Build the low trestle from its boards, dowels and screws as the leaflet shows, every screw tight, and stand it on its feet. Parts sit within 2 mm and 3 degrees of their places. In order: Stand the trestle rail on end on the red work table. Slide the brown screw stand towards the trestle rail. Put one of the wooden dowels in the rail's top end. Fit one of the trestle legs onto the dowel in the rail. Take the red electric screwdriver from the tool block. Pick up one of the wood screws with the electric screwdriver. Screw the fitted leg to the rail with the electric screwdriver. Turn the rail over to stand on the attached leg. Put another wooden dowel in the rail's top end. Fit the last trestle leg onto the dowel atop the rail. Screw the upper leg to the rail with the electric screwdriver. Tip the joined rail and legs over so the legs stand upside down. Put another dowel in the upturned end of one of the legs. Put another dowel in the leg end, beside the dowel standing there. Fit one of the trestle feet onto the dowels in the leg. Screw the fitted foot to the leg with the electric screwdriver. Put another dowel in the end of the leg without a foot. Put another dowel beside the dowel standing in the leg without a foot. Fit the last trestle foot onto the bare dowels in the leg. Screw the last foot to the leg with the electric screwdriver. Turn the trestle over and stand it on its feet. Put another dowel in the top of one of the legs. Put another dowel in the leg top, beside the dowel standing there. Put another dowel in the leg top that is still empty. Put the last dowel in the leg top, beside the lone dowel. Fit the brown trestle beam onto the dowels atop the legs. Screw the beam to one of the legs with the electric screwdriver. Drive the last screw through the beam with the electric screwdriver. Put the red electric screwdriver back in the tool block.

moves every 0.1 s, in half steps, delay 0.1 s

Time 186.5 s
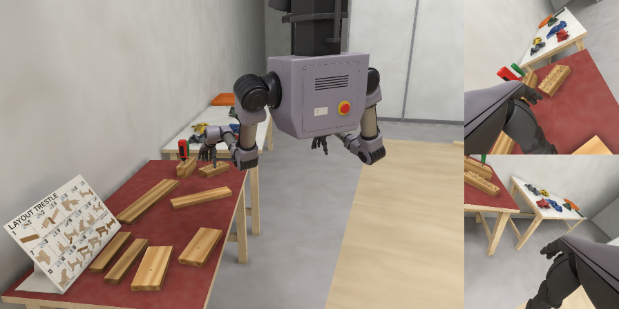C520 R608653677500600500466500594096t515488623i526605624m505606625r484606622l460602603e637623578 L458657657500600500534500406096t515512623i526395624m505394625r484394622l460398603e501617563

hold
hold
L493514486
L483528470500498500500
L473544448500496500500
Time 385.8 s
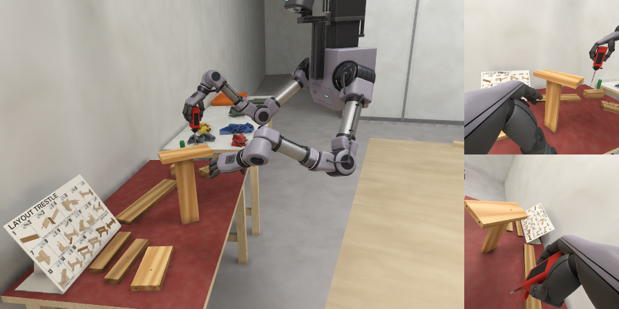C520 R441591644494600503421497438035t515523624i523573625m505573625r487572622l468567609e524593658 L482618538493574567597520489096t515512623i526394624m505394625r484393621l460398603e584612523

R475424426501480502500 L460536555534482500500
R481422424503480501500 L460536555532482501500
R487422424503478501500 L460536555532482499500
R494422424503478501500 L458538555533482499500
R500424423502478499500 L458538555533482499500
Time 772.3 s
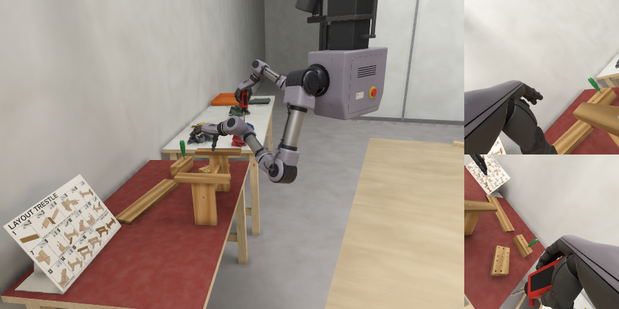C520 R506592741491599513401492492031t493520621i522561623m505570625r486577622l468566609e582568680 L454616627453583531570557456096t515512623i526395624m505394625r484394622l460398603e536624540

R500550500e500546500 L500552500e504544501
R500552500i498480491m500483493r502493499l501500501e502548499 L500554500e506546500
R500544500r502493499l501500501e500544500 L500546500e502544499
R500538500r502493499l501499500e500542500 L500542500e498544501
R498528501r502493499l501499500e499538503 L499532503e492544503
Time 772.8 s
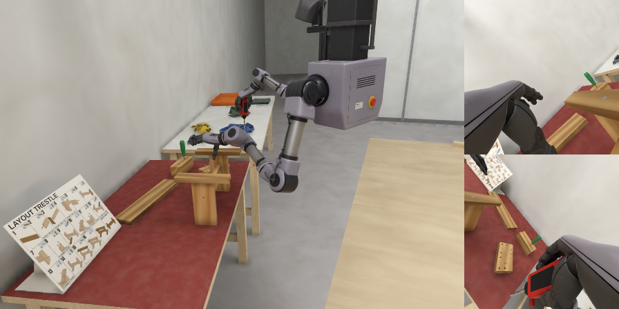C520 R506604741491599513401492492031t493520621i522561623m505570625r486577622l468566610e582579679 L454629627453583531570556456096t515512623i526395624m505394625r484394622l460398603e537635540

R498514501r502493499l501500500 Le492528503
Rr502493499l501500500
Rr502493499l501500500
Rr502493499l501500500
Rr502493499l501500500
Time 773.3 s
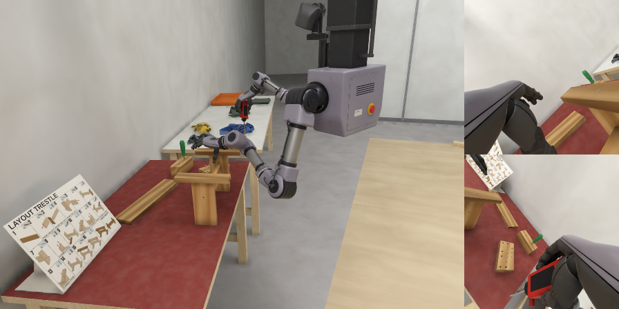C520 R506608741491599513401492492031t493520621i522561623m505570625r487577622l468566610e582584680 L454633627453583531570556456096t515512623i526395624m505394625r484394622l460398603e536641540

Rr502493499l501500500
Rr502493499l501500500 L500500500
Rr502493499l501500500
Rr502493499l501500500
Rr502493499l501500500 L508504493502496506500
Rr502493499l501500500 L519512482505490513500
R503498501r502493500l501500500 L535522473507484521500
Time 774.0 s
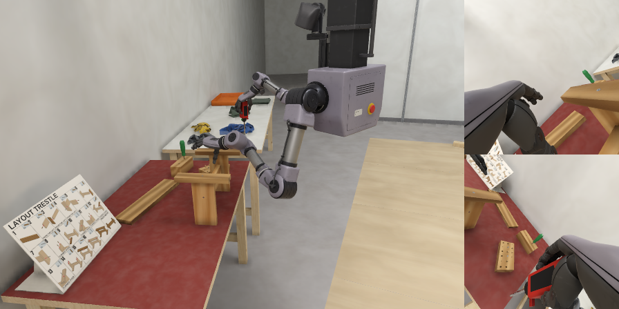C520 R506608741491599513401492492031t493520621i522561623m505570625r487577622l468566610e582584680 L454633626451582531569558457096t515512623i526395624m505394625r484394622l460398603e537641540

Rr502493500l501500500 L544526469509482526500
Rr502493499l501500500 L551530471511480530500
Rr502492499l501500500 L552534473512480532500
L548542481510484533500
L541550483510486535500
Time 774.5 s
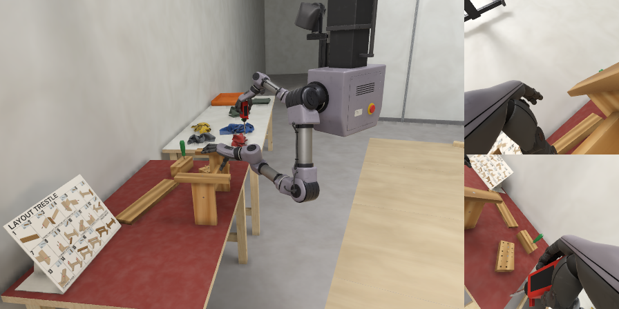C520 R506608741491599513401492492031t493520621i522561623m505570625r487577622l468566610e582584680 L464638619429565527560576473096t515512623i526395624m505394625r484394622l460398603e558642534

L533556486512488534500
L525558487512490534500
Rr502492499l501500500 L519562489513490536500
Rr502492499l501500500 L516562490514490538500
Rr502492499l501500500 L511562490512492538500
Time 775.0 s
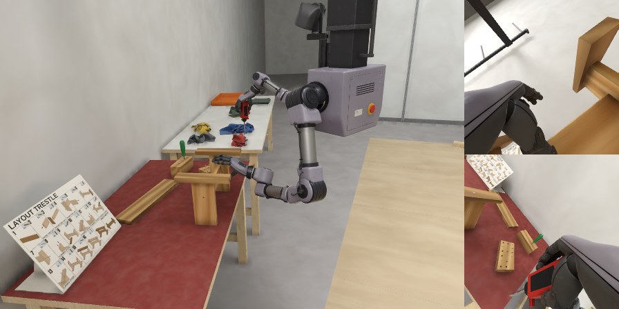C520 R506608741491599513401492492031t493520621i522561623m505570625r487577622l468566610e582584680 L472651614410538522536592487096t515512623i526395624m505394625r484394622l460398603e562641531

Rr502492499l501500500 L507560491511492536500
Rr502492499l501500500 L504556492512492532500
Rr502492499l501500500 L501546496509494526500
Rr502492499l501500500 L499532496507496519500
Rr502492499l501500500 L497520497505498513500
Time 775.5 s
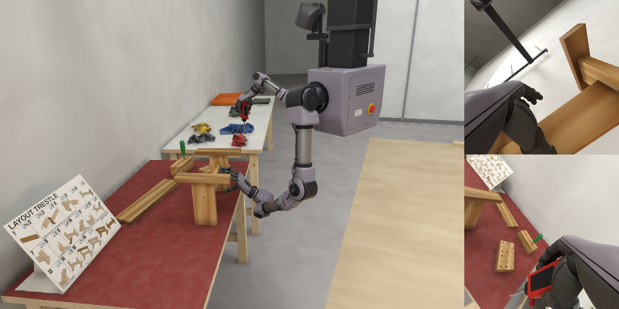C520 R506608741491599513401492492031t493520621i522561623m505570625r487577622l468566610e582584680 L474665612402506518506600498096t515512623i526395624m505394625r484394622l460398603e556644543

Rr502492499l501500500 L497510499502498506500
Ri498479490r502492499l501500500
Rr502492499l502500500
Rr502492499l502500500
Rr502492499l502500500
Rr502492499l502500500
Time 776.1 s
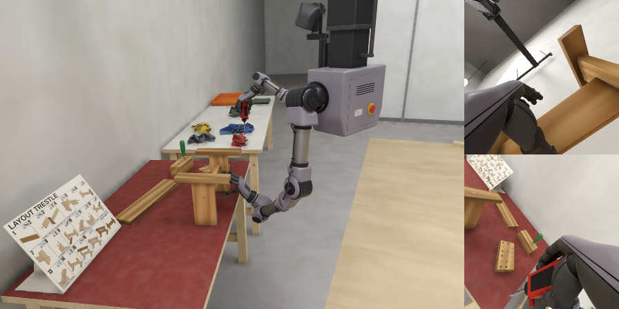C520 R506608741491599513401492492031t493519621i522561623m505570625r487577622l468565610e582584680 L474667612401500516500600500096t515512623i526395624m505394625r484394622l460398603e553645547

Rr502492499l502500500
Rr502492499l502500500
Rr502492499l502500500
Rr502492499l502500500
Rr502492499l502500500
Rr502492499l502500500
Rr502492499l502500500
Rr502492499l502500500
Rr502492499l502500500
Rr502492499l502500500
Rr502492499l502500500
Rr502492499l502500500
Rr502492499l502500500
Rr502492499l502500500
Rr502492499l502500500
Rr502492499l502501500
Rr502492499l502501500
Rt517547484r502492499l502500499
Rr502492499l502500499
Rr502492499l502500500
Rr502492499l502501500
Rr502492499l502501500
Rr502492499l502500500
Rr502492499l502500500
Rr502492499l502500500
Rr502492499l502500500
Rr502492499l502500500
Rr502492499l502500500 L484500504
Rr502492499l502501500 L464500507
Rr502492499l502501500 L446498509501500502500
Rr502492499l502501500 L438498512
Rr502492499l502500500 L448500510
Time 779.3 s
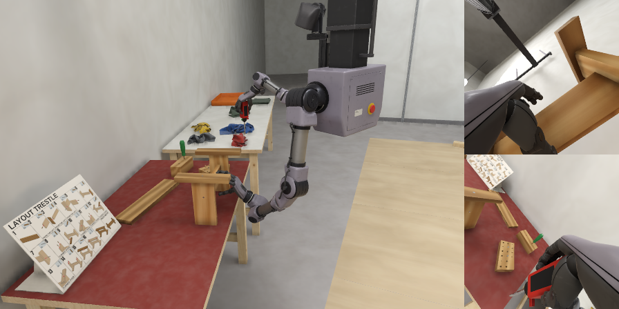C520 R506608741491599513401492492031t493519621i522561623m505570625r487577622l468565609e582584680 L468667613401500516500600500096t515512623i526395624m505394625r484394622l460398603e548645549

Rr502492499l502500500 L464500507
Rr502492499l502500500 L484500504
Rr502492499l502500500
Rr502492499l502500500 L498500501
Rr502492499l502500500 Lt500495502i500503501m500501500
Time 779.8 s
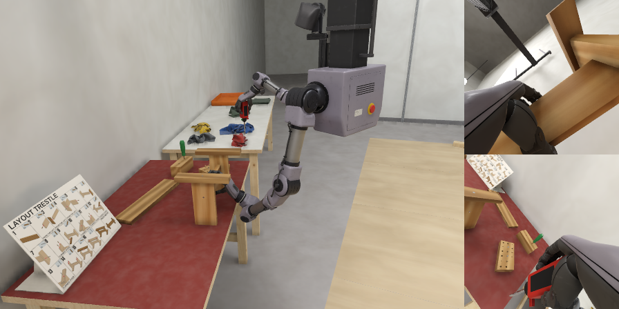C520 R506608741491599513401492492031t493519621i522561623m505570625r487577622l468565610e582584680 L460667614401500516500600500096t515512623i526395624m505394625r484394622l460398603e542644553

Rr502492499l502500500 Lt500491502i499506501m500504500r500504500l501503502
Rr502492499l502501500 Lt500494501i499507501m500505500r500505500
Rr502492499l502501500 Lt500499500i500505500m500505500l501503502
Rr502492499l502501500 Li500504500m500505500r500504500l501502501
Rr502492499l502500500 Li500504500m500505500r500504500l501503502
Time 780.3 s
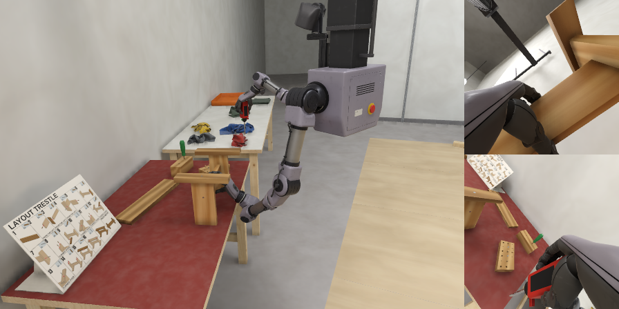C520 R506608741491599513401492492031t493519621i522561623m505570625r487577622l468566610e582584680 L460668614401500516500600500095t514511623i525403626m505399625r484399622l461402605e542644553

Rr502492499l502500500 Li500504500m500505500r500504500l501504502
Rr502492499l502500500 Li500504500m500505500r500504500l501504502
Rr502492499l502500500 Li500504500m500505500r500504500
Rr502492499l502500500 L500500500i500504500m500505500r500504500l501503501
Rr502492499l502500500 Lt500501500i500504500m500505500r500504500l501503501
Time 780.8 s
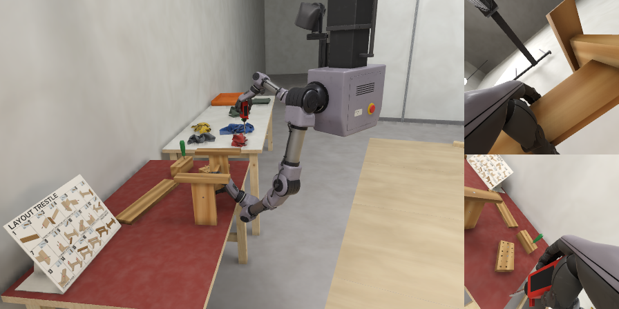C520 R506608741491599513401492492031t493519621i522561623m505570625r487577622l468565610e582584680 L460667614401500516500600500085t515508624i525409626m505407625r485406622l462408608e542644553

Rr502492499l502500500 Li500499500m500505500r500504500l500498499
Rr502492499l502500500 Lt500494501i500501500m500501500r500505500l501504501
Rr502492499l502501500 Lt501473503i499512500m500505499r501506500l501505502
Rr502492499l502501500 Lt502455500i498523499m500511499l501507502
Rr502492499l502501500 Lt502448495i498529497m500516498r501508500
Rr502492499l502500500 Ll500506502
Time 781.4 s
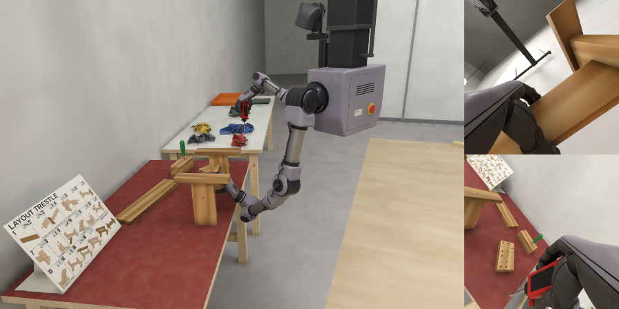C520 R506608741491599513401492492031t493519621i522561623m505570625r487577622l468566610e582584680 L460667614401500516500600500075t515500625i524411626m505410625r485410622l463410609e542644553

Rr502492499l502500500 Lt502451493i498529496m500517497r501509500l500506502
Rr502492499l502500500 Ll500506502
Rr502492499l502500500 Ll500504501
Rr502492499l502500500 Ll500504501
Rr502492499l502500500
Rr502492499l502500500 L500482500499500498500
Rr502492499l502500500 L501454502
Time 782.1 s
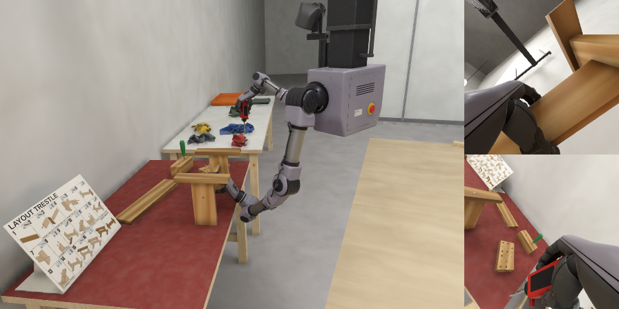C520 R506608741491599513401492492031t493519621i522561623m505570625r487577622l468565610e582584680 L460667614401499516499600500074t515500625i524412625m505411625r485411622l463410609e541644553

Rr502492499l502500500 L495424504491498499500
Rr502492499l502501500 L488406509479496501500t502447494i498525497m500512499r500507499l499501500
Rr502492499l502501500 L483410512468494501500l499500500
Rr502492499l502500500 L484428514460492502500i498525497l498499500
Rr502492499l503500500 L484444514456490501500i498525497m500512498r500507499l498499500
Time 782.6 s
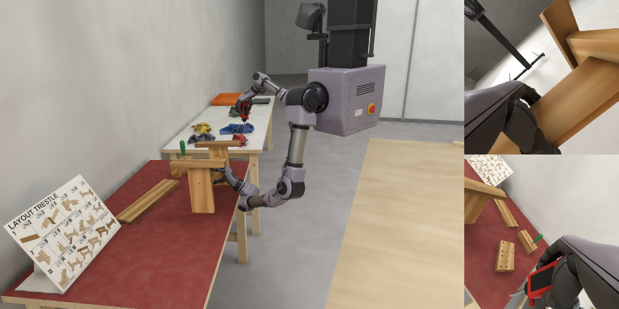C520 R506608741491599513401492492031t493519621i522561623m505570625r487577622l468566610e582584680 L458651615401503513501599486074t516503624i524414626m505414625r486414622l464414610e544643542

Rr502492499l503500500 L484452514456490501500l498500500
Rr502492499l503500500 L481454513458490500500t501447494i498525497l498502500
Rr502492499l503500500 L481456513455490499500i498524497l498502500
Rr502492499l503501500 L481462513455492499500l498502500
Rr502492499l502501500 L482466515455492499500l498503501
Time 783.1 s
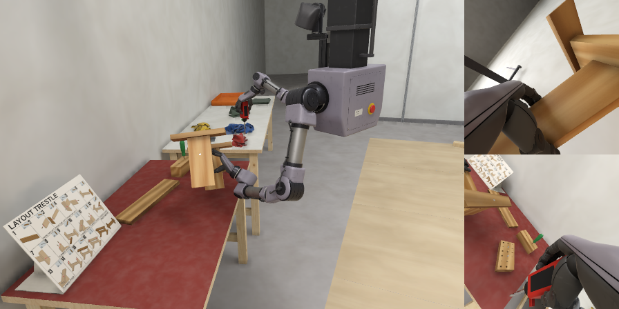C520 R506608741491599513401492492031t493519621i522561623m505570625r487577622l468565610e582584680 L454640618400507501505586448074t515503624i524414626m505414626r486414622l463412609e541640535

Rr502492499l503501500 L482472515458492500500l498504501
Ri498478489r502492499l503500500 L480474516458492500500l498504501
Rr502492499l503500500 L478480514458492500500t503448494l498503501
Rr502492499l503500500 L478486514456492501500i499525497l498503500
Rr502492499l503500500 L478492516456492501500i499525497l498503501
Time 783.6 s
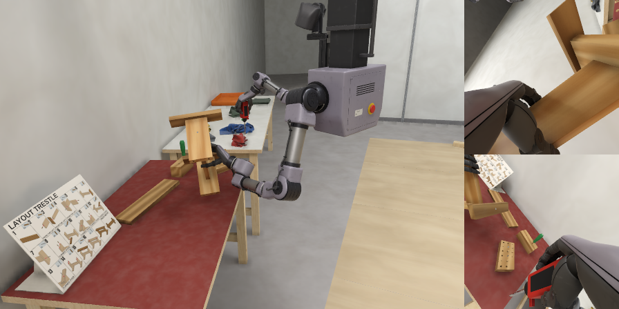C520 R506608741491599513401492492031t493519621i522561623m505570625r487577622l468565610e582584680 L449634621401506491511558419074t514503624i524414626m505414626r486413621l463412609e538640534

Rr502492499l503500500 L479494518458490500500i499525497l498502500
Rr502492499l503501500 L476496517456490503500i499525497r500508500l498503501
Rr502492499l503501500 L476498517456490503500i499525497l497502500
Rr502492499l503501500 L477496513458490500500l497501500
Rr502492499l503500500 L479492512458490500500i499525496l497501500
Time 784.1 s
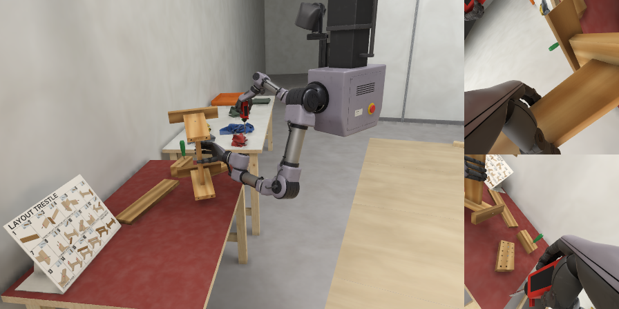C520 R506608741491599513401492492031t493519621i522561623m505570625r487577622l468565610e582584680 L444634624402499482517521404074t516503624i524414626m505413626r486413622l463412609e538642543

Rr502492499l503500499 L480486509458492500500i499525496l497501500
Rr502492499l503500499 L479482507457492498500t501448494l497501500
Rr502492499l503501500 L481480505456492497500i499526497l497501500
Rr502492499l503501500 L482480504457494494500i499526497r500508500l497501500
Rr502492499l503501500 L485480501459496493500i499526497l496501500
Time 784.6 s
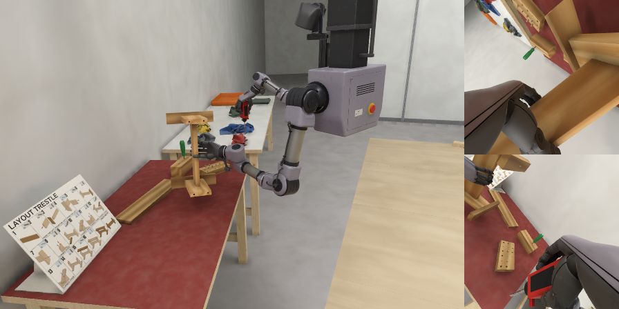C520 R506609741491599513401492492031t493519621i522561623m505570625r487577622l468565609e582584680 L439632626403492476525481405074t516502625i524413626m505413626r486413622l463412609e541644555

Rr502492499l503500500 L485480501459498491500t500450494i499527497m500514498r500508500l496501500
Rr502492499l503500500 L489486500456500490500i499527497l496501500
Rr502492499l503500500 L492492501458502490500i499527496r500508500l496501500
Rr502492499l503501500 L495500498458502490500i499528496l496501500
Rr502492499l503501500 L494506496458502490500i499528496l496501500
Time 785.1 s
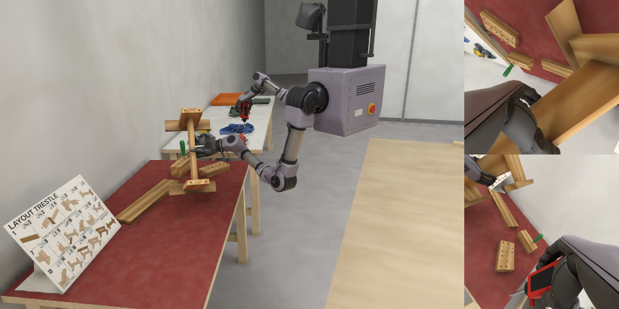C520 R506608741491599513401492492031t493519621i522561623m505570625r487577622l468565609e582584680 L436630626403491479522444420074t515501625i524412626m505412626r486412622l463411609e540644565

Rr502492499l503501500 L496512495458504490500i499528496r500508499l496501500
Rr502492499l503500500 L497518492458506490500i499528496l496501500
Rr502492499l503500500 L498524490459508491500i499528496l496501500
Rr502492499l503500500 L495530487459508493500i499528496l496502500
Rr502492499l503501500 L493538481459510493500i499528496l496502500
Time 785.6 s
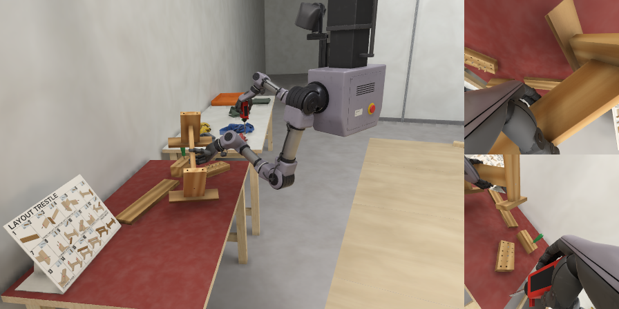C520 R506608741491599513401492492031t493519621i522561623m505570625r487577622l468565610e582584680 L436635624401494487512415448074t514500625i524412626m505411626r485411622l463410609e538643569

Rr502492499l503501500 L493542475459514493500i499528496l496502500
Rr502492499l503501500 L492550467462518495500i499529496r500509500l496502500
Rr502492499l503500500 L488556460462520495500i499529496r500509500l496502500
Rr502492499l503500500 L486562454464520496500i499529496r500509500l496502500
Rr502492499l503500500 L483560453469522496500i499529496m500517497r500509500l496502500
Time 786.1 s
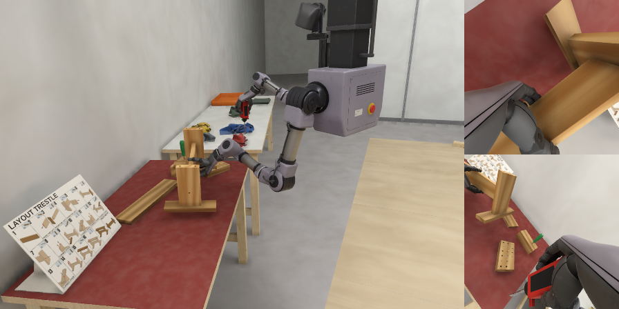C520 R506608741491599513401492492031t493519621i522561623m505570625r487577622l468565610e582584680 L435649617400497502503402482074t514499625i524411626m505411626r485411622l463410608e538644562

Rr502492499l503501500 L486548460480518497500i499529496r500509500l496502500
Rr502492499l503501500 L489534470486512497500i499529496r500509500l496502500
Rr502492499l503501500 L493516486493506498500i499529496r500509500l496502500
Rr502492499l503500500 Li499529496l496502500
Rr502492499l503500500 Li499529497r500509500l496502500
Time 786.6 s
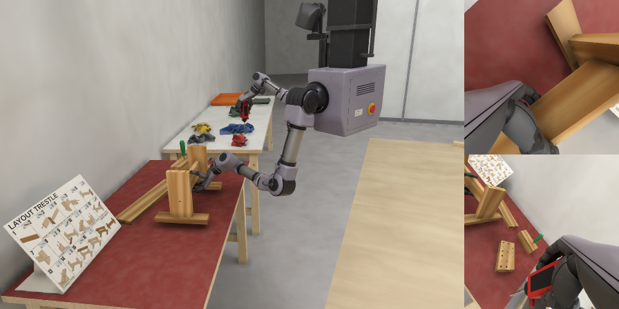C520 R506609741491599513401492492031t493519621i522561623m505570625r487577622l468565610e582584680 L432661609401501516499400501074t514499625i524411625m505410626r485410622l463409608e536643550

Rr502492499l503500500 Li499529497r500509500l496502500
Rr502492499l503501500 Li499529497r500509500l496502500
Rr502492499l503501500 Li499529496r500508500l496502500
Rr502492499l503501500 Li499529496r500508500l496502500
Rr502492499l503500500 Li499529496r500508500l496502500
Rr502492499l503500500 Lt503453494i499529497r500508500l496502500
Rr502492499l503500500 L496498499499502498500i499529497r500508500l496502500
Rr502492499l503500500 L496502499i499529497r500508500l496502500
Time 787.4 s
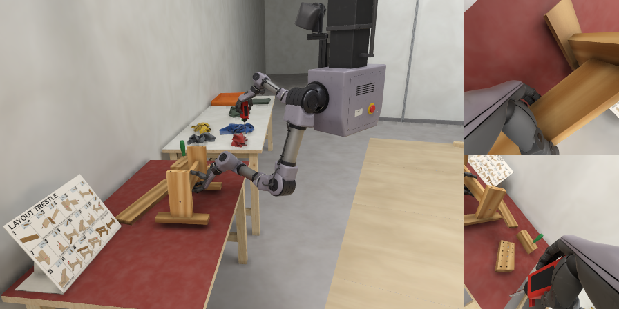C520 R506608741491599513401492492031t493519621i522561623m505570625r487577622l468565610e582584680 L432661609401501516499400501074t514499625i524411625m505410626r485410622l463409608e536643550

Rr502492499l503501500 L497510497501504497500i498530496r500508500l496502500
Rr502492499l503501500 L497516497501504497500i498530496r500508500l496502500
Rr502492499l503501500 L497520497i498530496r500508500l496502500
Rr502492499l503500500 L496518499499502498500i498530496r500508500l496502500
Rr502492499l503500500 L497516499i498530496r500508500l496502500
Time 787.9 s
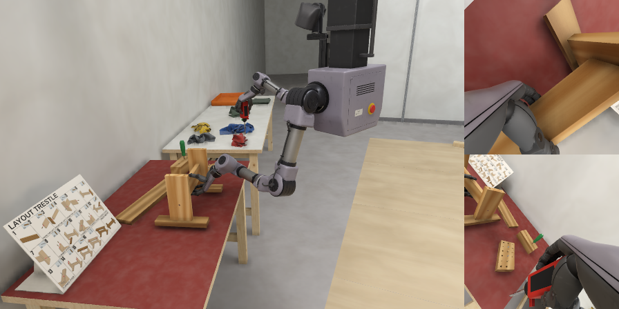C520 R506609741491599513401492492031t493519621i522561623m505570625r487577622l468566610e582584680 L432665608402503519498400501074t515499625i524411625m505410626r485410622l463409608e536642549

Rr502492499l503500500 L497512499i498530496r500508500l496502500
Rr502492499l503500500 L498506501i498530496r500508500l496502500
Rr502492499l503500500 L498500501i498530496r500508500l495502500
Rr502492499l503500499 L498500501i499530497r500508500l495502500
Rr502492499l503501499 Li499529497r500508500l495502500
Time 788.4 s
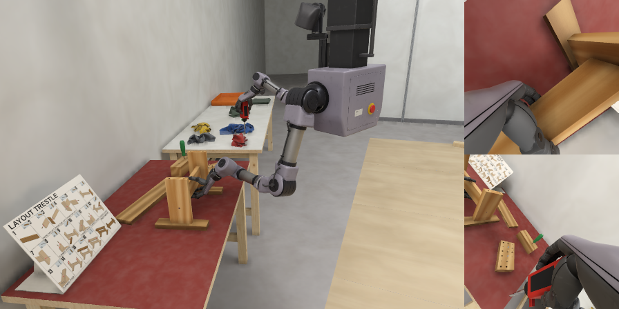C520 R506608741491599513401492492031t493519621i522561623m505570625r487577622l468565610e582584680 L432668608402503519497400501074t515499625i524411625m505411626r485410622l463410608e536642549

Rr502492499l503501500 Li499529497r500508500l495502500
Rr502492499l503501500 Li499529497r500508500l495502500
Rr502492499l503500500 L498494501i499529497r500508500l495502500
Rr502492499l503500500 Li499529497r500508500l495501500
Rr502492499l503501500 Li499530497r500508500l495501500
Rr502492499l503501500 Li499530497r500508500l495502500
Rr502492499l503501500 Li499530497r500508500l495502500
Rr503492499l503500500 L498494501i499530496r500508500l495502500
Rr503492499l503500500 Li499530496r500508500l495502500
Rr503492499l503500500 Lt501453494i499530497r500508500l495502500
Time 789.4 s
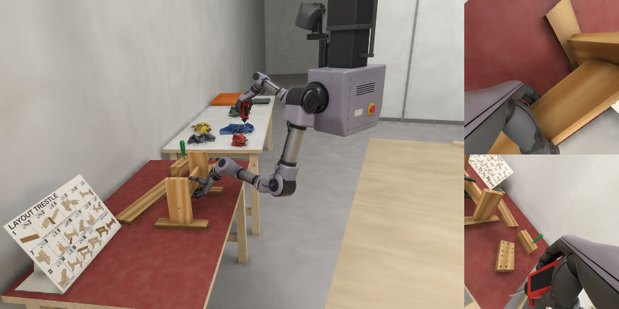C520 R506608741491599513401492492031t493519621i522561623m505570625r487577622l468565610e582584680 L432668608402503519497400501074t515499625i524411626m505410626r485410622l463410608e536642549

Rr503492499l503501500 Li499530497r500508500l495502500
Rr503492499l503501500 Li499530497r500508500l495502500
Rr503492499l503501500 Li499530496r500508500l495502500
Rr503492499l503500500 Li499530496r500508500l495502500
Rr503492499l503500500 Li499530497r500508500l495502500
Rr503492499l503500500 L498498501t500467499i499521499m500512499r500506500l496501500
Rr503492499l503501500 Lt500490501i500506500m500504500r500502500l499500500
Rr503492499l503501500 Lt500501500i500499500m500499500r500499500
Rr503492499l503501500 Ll500499500
Rr503492499l503500500 Lr500499500l500499500
Rr503492499l503500500 L498500501t500501500i500500501m500499500l500499500
Rr503492499l503500500 Lt500503500i500498500m500498500r500497500l499497499
Rr503492499l503501500 Lt500508499i501492500m500492500r499492500l499494497
Rr503492499l503501500 Li501491499m500492499r499492500l499493497
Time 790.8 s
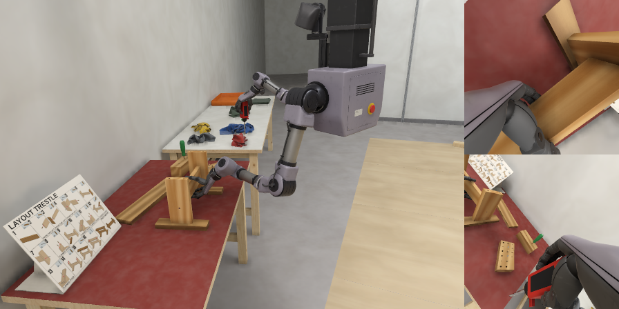C520 R506608741491599513401492492031t493519621i522561623m505570625r487577622l468565610e582584680 L432668608402503519497400501083t515503625i525406626m505406626r485406622l462406607e536642549

Rt518547484r503492499l503501500 Lt500504499i500495499l499496498
Rr503492499l503500500 Lt501500500m500498500
Rr503492499l503500500 Lt500498500i500501500
Rr503492499l503500500
Rr503492499l503501500
Rr503492499l503501500
Rr503492499l503501500 L502500499t500501500i500499500m500499500r500499500
Rr503492499l503500500 L514504497t500505500i500496500m500496500r500495500l499496498
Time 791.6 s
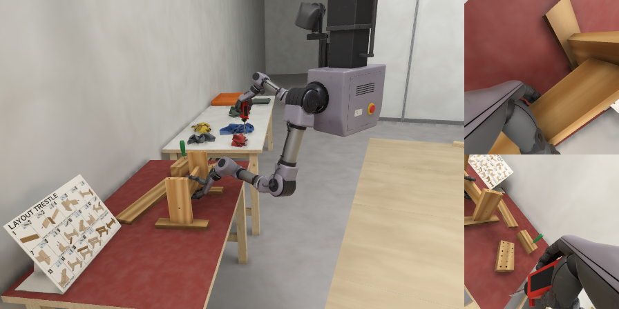C520 R506608741491599513401492492031t493519621i522561623m505570625r487577622l468565610e582584680 L432668608402503519497400501093t515507624i525400625m505399626r484399622l461403606e536642549

Rr503492499l503500500 L532506495t500505499i500495499m500495500l499495497
Rr503492499l503500500 L552504490
Rr503492499l503501500 L562498488
Rr503492499l503501500 L558496490
Rr503492499l503501500 L550498491
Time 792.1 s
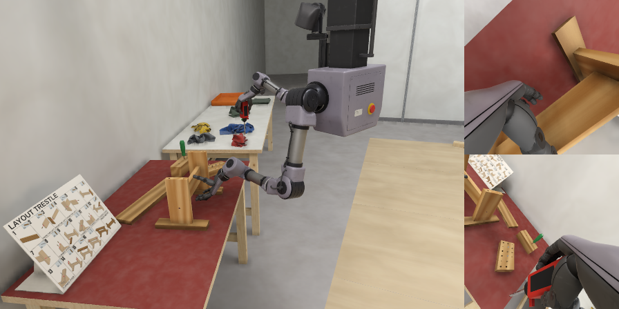C520 R506608741491599513401492492031t493519621i522561623m505570625r487577622l468565610e582584680 L443668606402504519496400501096t515512623i526394624m505394626r484394622l461401605e544644545

Rr503492499l503500500 L534498494
Rr503492499l503500499 L522498496
Rr503492499l503500499 L510498498
Rr503492499l503501500
Rr503492499l503501500
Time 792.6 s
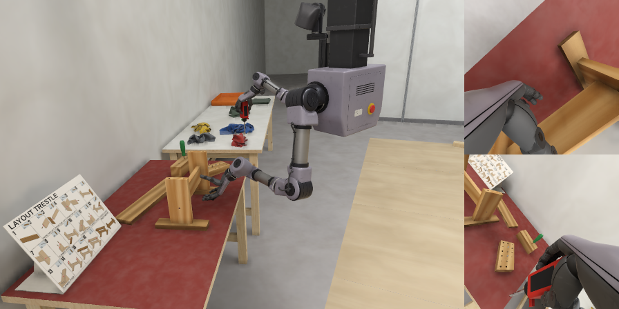C520 R506608741491599513401492492031t493519621i522561623m505570625r487577622l468565609e582584680 L450668604402503519497400501096t515512623i526394624m505394626r484394622l461401605e552644543

Rr503492499l503501500
Rr503492499l503500500
Rr503492499l503501500
Rr503492499l503501500
Rr503492499l503501500 L499500503
Rr503492499l504500500
Rr503492499l504500500
Rr503492499l504500500
Rr503492499l503501500
Rr503492499l503501500
Rr503492499l503501500
Rr503492499l504501500
Rr503492499l504501500
Rr503492499l504501500 Lr501510501l500499500
Rt517547484r503492499l504500500 Lr503540494l504521505
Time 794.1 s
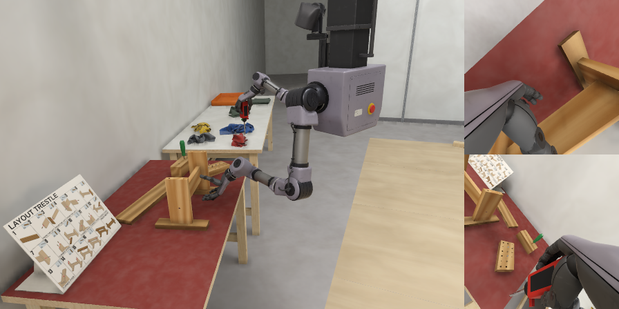C520 R506608741491599513401492492031t493519621i522561623m505570625r487577622l468565610e582584680 L450668605402503519497400501096t515512623i526394624m505394626r484394622l461401605e552644543

Rr503492499l504500500 Lr505562467l511551493
Rr503492499l504501500 Lr503549448l512558466
Rr503492499l504501500 Lr501523457l507536454
Rr503492499l504501500 Lr500504480
Rr503492499l504501500 Lr500501493l500499485
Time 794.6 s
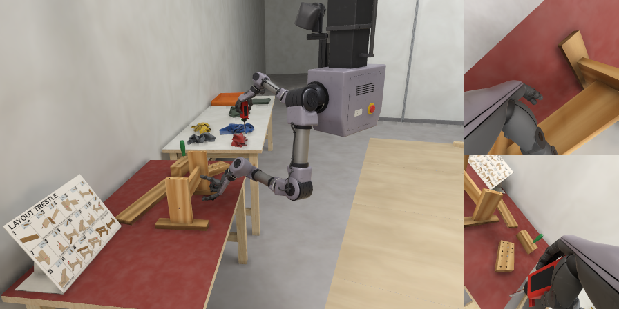C520 R506608741491599513401492492031t493519621i522561623m505570625r487577622l468565610e582584680 L450668605402503519497400501096t515512623i526394624m505394626r489461572l473464569e552644543

Rr503492499l504501500 Lr500499495l500499494
Rr503492499l504500500
Rr503492499l504500500
Rr503492499l504500500
Rr503492499l504501500
Rr503492499l504501500
Rr503492499l504501500
Rr503492499l504501500
Rr503492499l504501500
Rr503492499l504501500
Rr503492499l504500499
Rr503492499l504500499
Rr503492499l504501500
Rr503492499l504502500
Rr503492499l504501500
Rr503492499l504500500
Rr503492499l504500500
Rr503492499l504501500
Rr503492499l504501500
Rr503492499l504501500
Rr503492499l504501500
Rr503492499l504501500
Rr503492499l504501500
Rr503492499l504500500
Rr503492499l504500500
Rr503492499l504500500
Rr503492499l504501500
Rr503492499l504501500
Rr503492499l504501500
Rr503492499l504501500
Rr503492499l504501500
R508498504500502500500r503492499l504501500 L501500504501498497500t500493501i499507501m500503499
